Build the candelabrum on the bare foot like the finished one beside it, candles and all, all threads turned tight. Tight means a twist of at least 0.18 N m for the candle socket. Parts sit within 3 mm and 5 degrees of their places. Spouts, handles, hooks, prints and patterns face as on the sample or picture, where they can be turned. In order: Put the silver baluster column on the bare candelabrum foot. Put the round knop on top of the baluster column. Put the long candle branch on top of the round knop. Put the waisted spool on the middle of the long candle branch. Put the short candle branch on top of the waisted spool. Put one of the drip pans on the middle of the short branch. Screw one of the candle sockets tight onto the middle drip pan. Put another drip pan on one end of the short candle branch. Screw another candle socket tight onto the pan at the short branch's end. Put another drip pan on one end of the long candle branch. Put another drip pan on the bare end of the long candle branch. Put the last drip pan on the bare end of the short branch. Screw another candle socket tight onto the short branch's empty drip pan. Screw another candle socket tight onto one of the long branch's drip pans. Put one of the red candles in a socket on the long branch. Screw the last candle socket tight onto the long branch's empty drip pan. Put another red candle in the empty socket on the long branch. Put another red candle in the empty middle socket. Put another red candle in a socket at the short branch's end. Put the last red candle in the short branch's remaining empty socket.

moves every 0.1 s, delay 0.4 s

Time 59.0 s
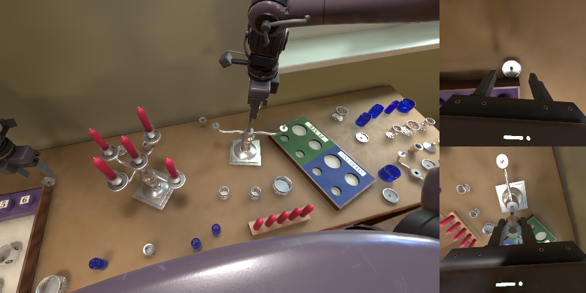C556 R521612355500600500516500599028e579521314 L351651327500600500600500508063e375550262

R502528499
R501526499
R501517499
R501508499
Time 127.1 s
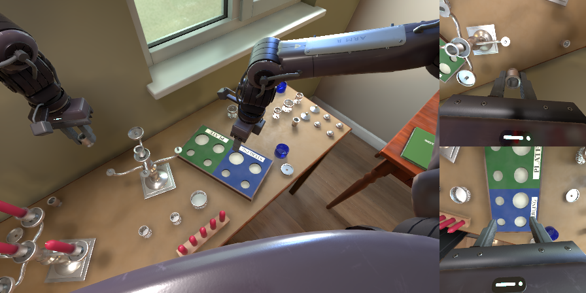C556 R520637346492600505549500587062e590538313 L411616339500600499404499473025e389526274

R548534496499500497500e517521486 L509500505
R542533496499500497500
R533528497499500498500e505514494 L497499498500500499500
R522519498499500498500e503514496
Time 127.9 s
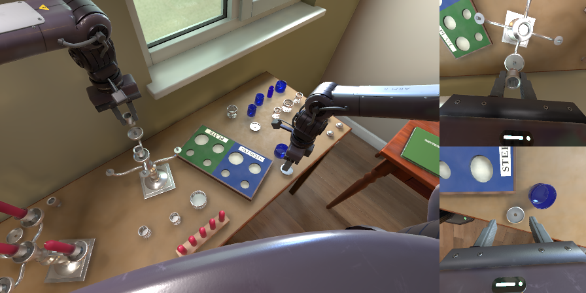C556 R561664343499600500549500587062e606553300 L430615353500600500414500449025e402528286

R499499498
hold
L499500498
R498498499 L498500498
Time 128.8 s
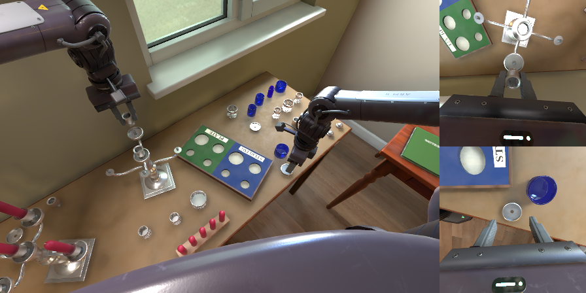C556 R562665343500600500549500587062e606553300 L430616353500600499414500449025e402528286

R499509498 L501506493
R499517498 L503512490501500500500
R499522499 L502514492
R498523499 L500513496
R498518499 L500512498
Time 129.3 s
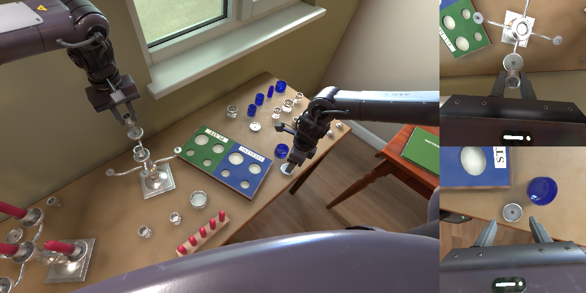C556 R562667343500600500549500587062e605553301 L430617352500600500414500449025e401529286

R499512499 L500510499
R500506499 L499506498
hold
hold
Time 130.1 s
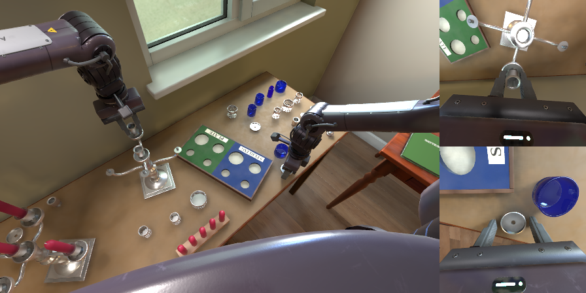C556 R562679343500600500549500587062e601558304 L431624350500600500414500449025e400532286

hold
R500499499500500500460
R500499499500500500490
R499499499500500499490
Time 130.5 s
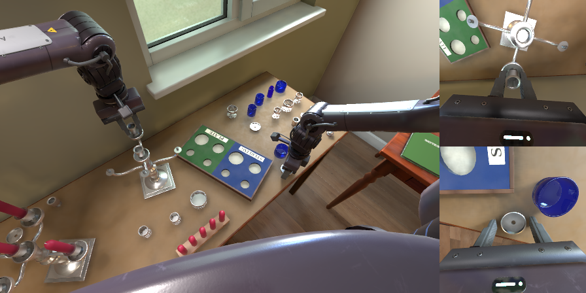C556 R562679343500600500549500587054e601558304 L431624350500600500414500449025e400532286

R499499499500500499490
R499499499500500500500
hold
hold
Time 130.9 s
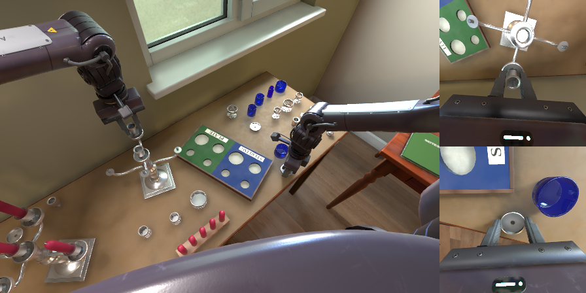C556 R562678343500600500549500587046e601558304 L431624350500600500414500449025e400532286

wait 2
L499501499500523500500
L499501499500545500500e508490502
L499501499500553500500
L499501499500554500500
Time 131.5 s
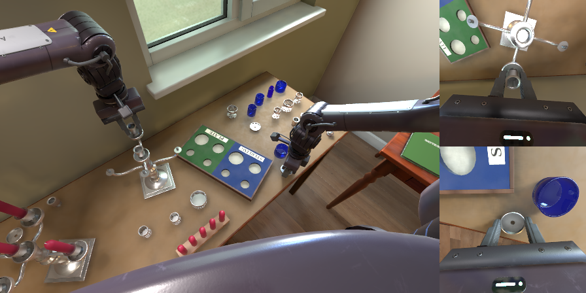C556 R562678343500600500549500587046e601558304 L431624350500600500414500449025e400532286

L499501499500555500500
L499501498500555500500
L499501498500555500500e503501503
L500501498500555500500
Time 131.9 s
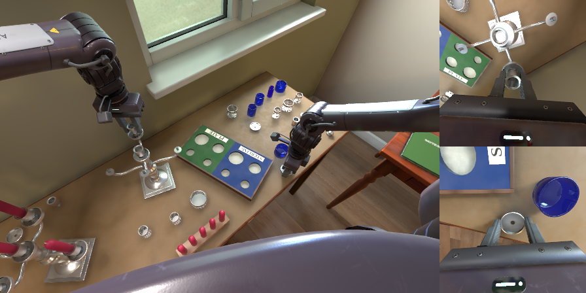C556 R562678343500600500549500587046e601558304 L431624351500600500402500520025e402528286

L500501498500555500500e503503503
L500501498500555500500e503504503
L500500498500554500500e503503503
L500500498500554500500e503503503
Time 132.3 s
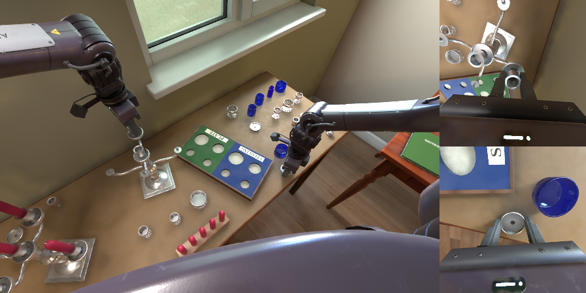C556 R562679343500600500549500587046e601558304 L431625350500600500449500586025e403526286

L500500498500554500500e503503503
L500500498500554500500
L500500498500554500500e503501502
L499500497500554500500
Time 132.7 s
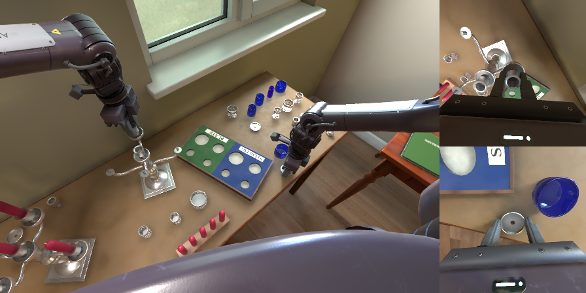C556 R562679343500600500549500587046e601558304 L431624350500600500528500596025e403526286

L499500497500554500500e502502502
L499500497500554500500e501506503
L499500497500554500500e501504502
L499500497500554500500e502502502
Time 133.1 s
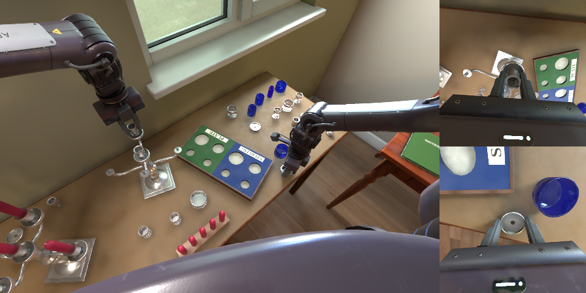C556 R562678343500600500549500587046e601558304 L431624350500600500589500545025e403525286

L499500498500554500500e503501502
L499500498500554500500e504500502
L499500498500554500500e502502502
L499500498500554500500e501504502
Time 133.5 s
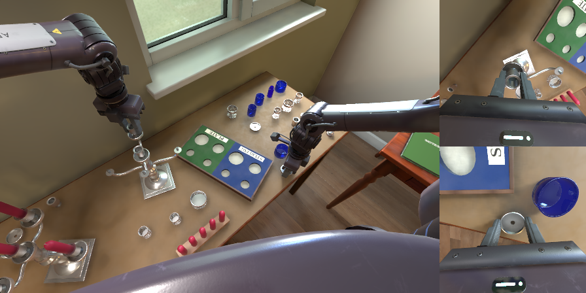C556 R562679343500600500549500587046e601558304 L431624350500600500594500465025e403526286

L499500498500554500500
L499500498500554500500
L499500498500554500500
L498500498500550500500
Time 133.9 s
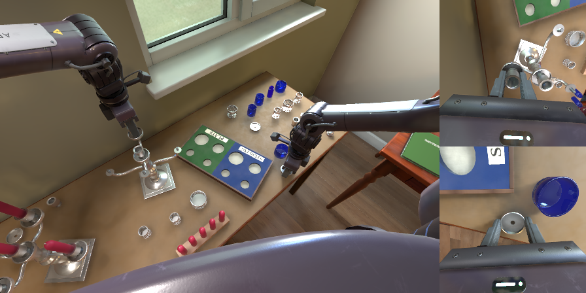C556 R562679343500600500549500587046e601558304 L431624350500600500538500408025e403526286

L498500498500531500500
L498500498500511500500
hold
hold
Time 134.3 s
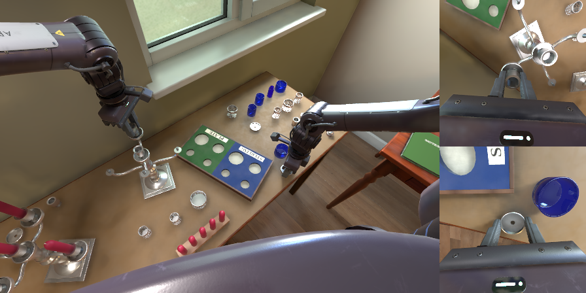C556 R562678343500600500549500587046e601558304 L431624350500600500461500408025e406521286

L499500498500500500510
hold
hold
hold
L499499499500496500500
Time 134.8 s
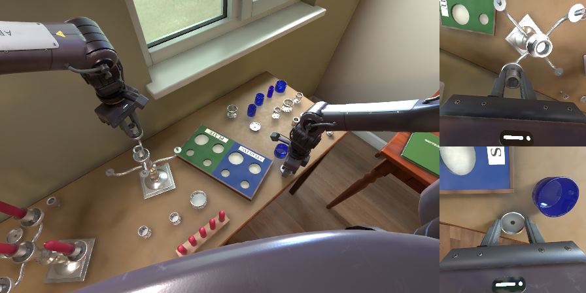C556 R562678343500600500549500587046e601558304 L431624350499600500451500413025e406521286

L500499499500477500500
L500499499500457500500
L499500498500448500500
L499500498500447500500
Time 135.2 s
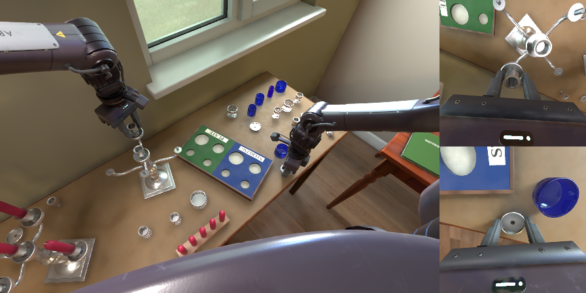C556 R562678343500600500549500587046e601558304 L431624350499600500454500411035e406521286

L499499499501447500500
L500499499501447500500
L500499498500447500500
L500499498500446500500
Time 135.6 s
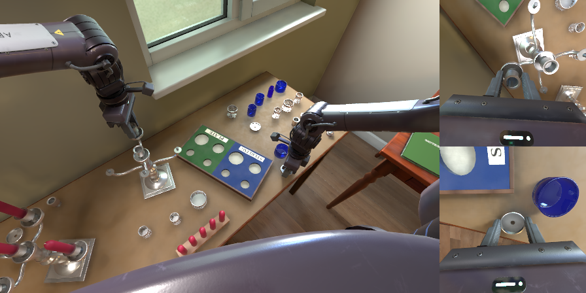C556 R562678343500600500549500587046e601558304 L431625350500600499524499403035e403526286

L499500499500446500500e500510503
L499500499500447500500e501505502
L499499498500447500500e503500502
L500499498500447500500e502500501
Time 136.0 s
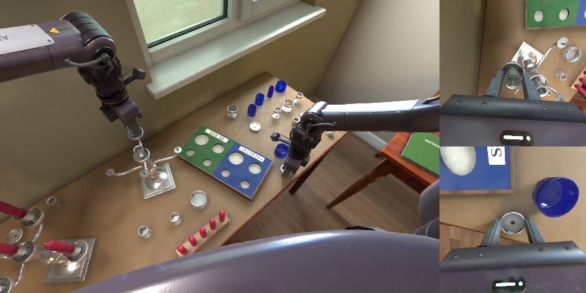C556 R562678343500600500549500587046e601558304 L431624350500600500587500451035e400532286

L500499499500447500500e503500502
L499500498500446500500
L499500498500446500500e503500502
L499500498500447500500
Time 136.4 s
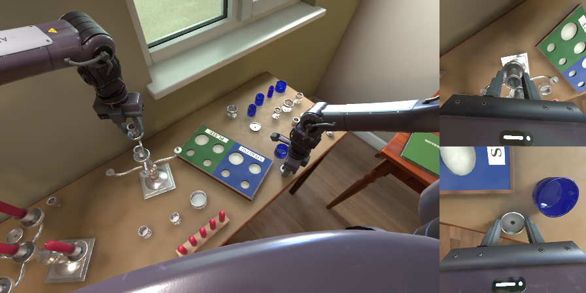C556 R562679343500600500549500587046e601558304 L431624350500600499596500529035e400533286

L500498499500447500500e503500502
L499500498500446500500e503500502
L500499499500447501500e504499502
L500500498500447500500
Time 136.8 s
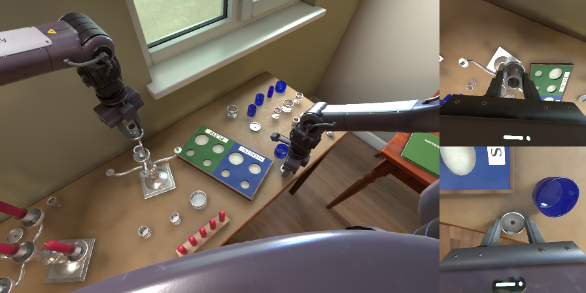C556 R562679343500600500549500587046e601558304 L431625350500600500545500590035e399533286

L499499499500446500500e502502502
L498500498500446500500e504498502
L499499499500447500500e504499502
L500500498500447500500e502503502
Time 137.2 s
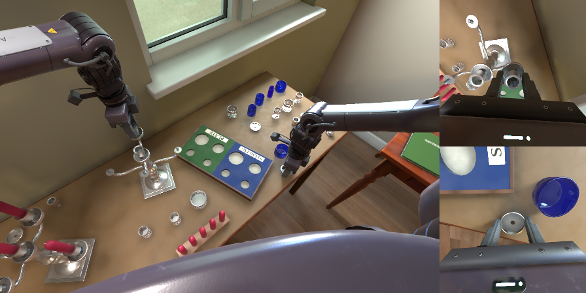C556 R562679343500600500549500587046e601558304 L431624350500600500465500594035e399534286

L500499499500446500500e503503503
L499499498500447500500e503500502
L499499498500447500500e503501502
L499499498500450500500
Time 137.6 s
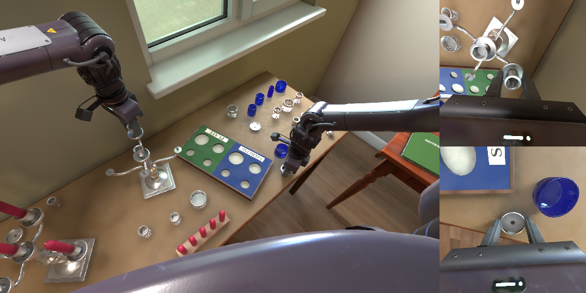C556 R562678343500600500549500587046e601558304 L431624350500600500408500539035e400533286

L499500498500469500500
L499500499500489500500
hold
L500500498500500500465
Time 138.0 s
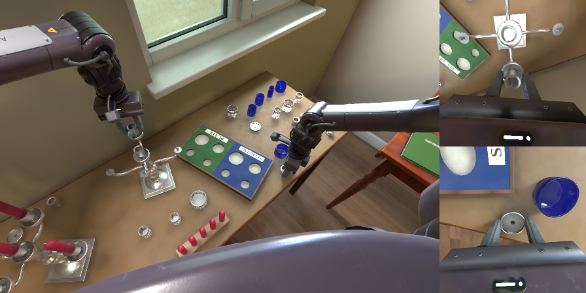C556 R562678343500600500549500587046e601558304 L431624350500600500408500462035e399534286

hold
hold
hold
hold
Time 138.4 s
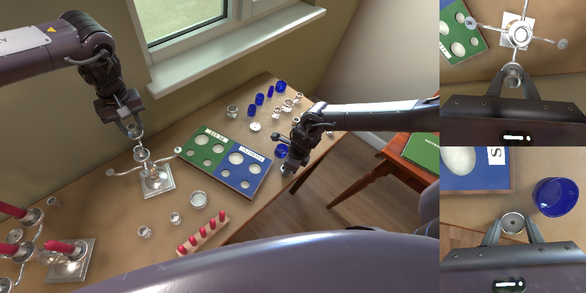C556 R562678343500600500549500587046e601558304 L431624350500600500412499453035e399535286

hold
L499499498501504500500
L499499498501524500500
L499499498500544500500e507489502
L499499498500552500500
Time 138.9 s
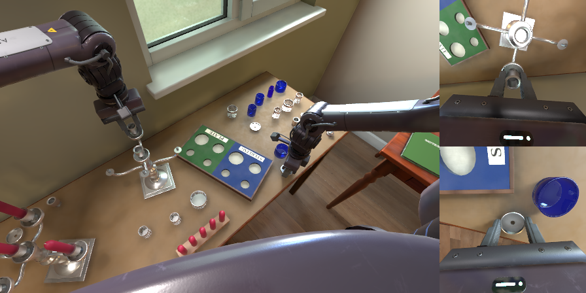C556 R562678343500600500549500587046e601558304 L431625350499600500412499453026e399535286

L499499498500554500500
L499499498500555500500
L499499498500555500500e510488502
L499499498500555500500
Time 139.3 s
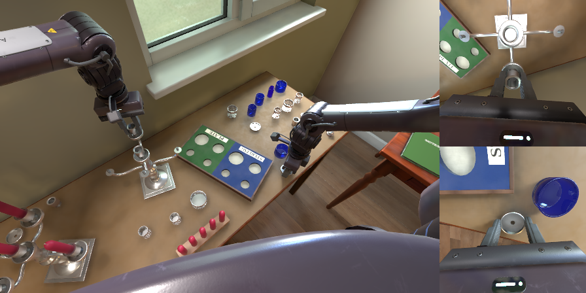C556 R562679343500600500549500587046e601558304 L431625350500600500400500496025e400531286

L499499498500554500500e505499503
L499499498500554500500e501505503
L499499498500554500500e502504503
L499499498500554500500
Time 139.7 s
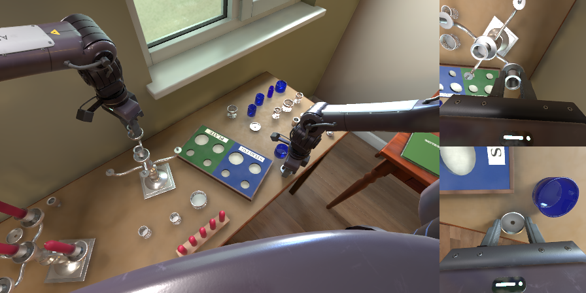C556 R562678343500600500549500587046e601558304 L431624350500600501430499571025e403526286

L499499498500555500500e504501503
L499499498499555500500
L499499498500554500500e504501503
L499499498500554500500e501506503
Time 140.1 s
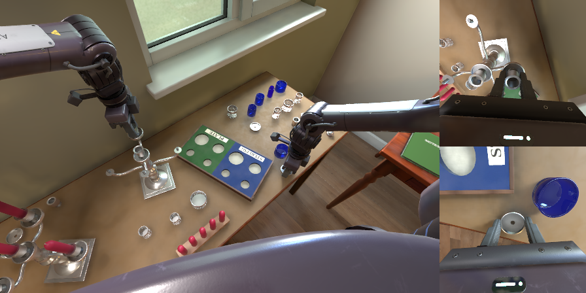C556 R562678343500600500549500587046e601558304 L431625350500600501505499600025e403526285

L499499498500555500500
L499499498500555500500e504501503
L499499498500554500500e503504503
L499499498500554500500e503503503
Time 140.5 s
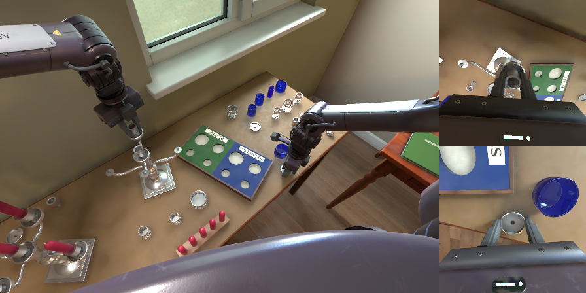C556 R562679343500600500549500587046e601558304 L431625350500600500577500564025e402526286

L499499498500555500500e503502503
L499499498500555500500e503502503
L499499498500555500500
L499499498500555500500e504500502
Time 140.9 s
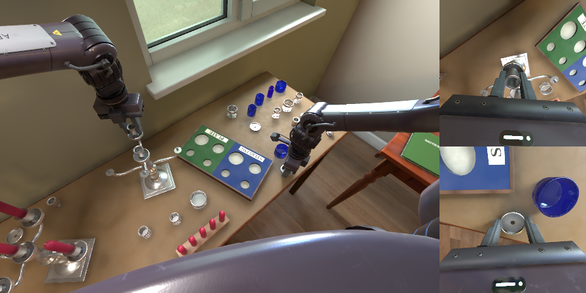C556 R562678343500600500549500587046e601558304 L431625350500600500599500487025e403526286

L499499498500554500500e501505502
L499499498500554500500e502503502
L499499498500555500500
L499499498500555500500
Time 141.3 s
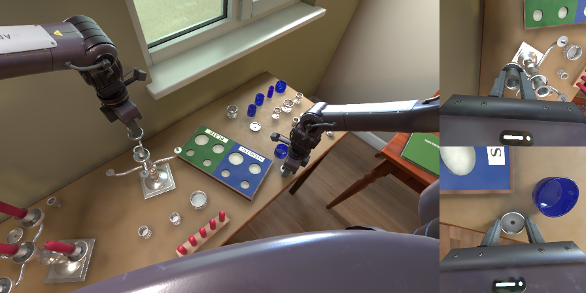C556 R562679343500600500549500587046e601558304 L431625350500600500556500417025e403526286

L499499498500551500500
L499499498500531500500
L499499498500511500500
hold
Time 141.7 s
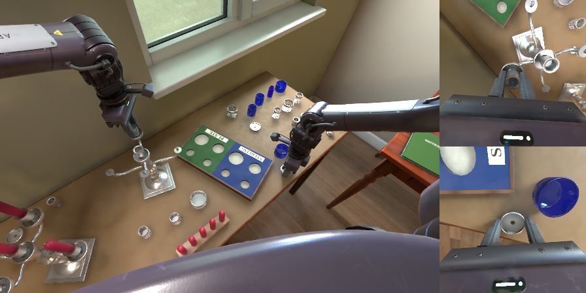C556 R562678343500600500549500587046e601558304 L431625350500600500477500403025e404524286

hold
L499499498500499500510
L499499498500499500509
L499499498500500500500
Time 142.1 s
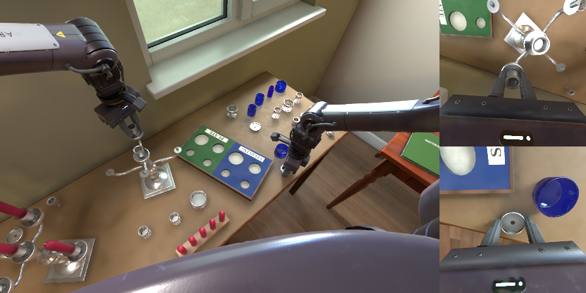C556 R562678343500600500549500587046e601558304 L431625350500600500442500419025e406522286

hold
L499499499500496500500
L499500499500478500500
L500500499500459500500
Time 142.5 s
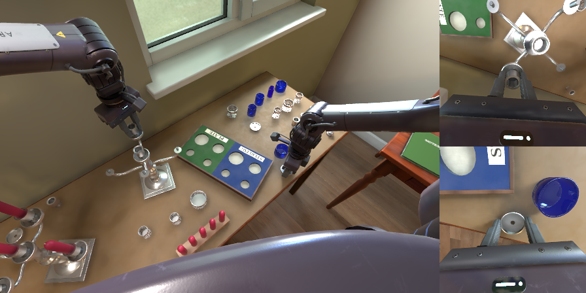C556 R562678343500600500549500587046e601558304 L431625350500600500442500418035e406522286

L500500498500450500500
L499499498500449500500
L499499498500449500500
L499499499501449500500
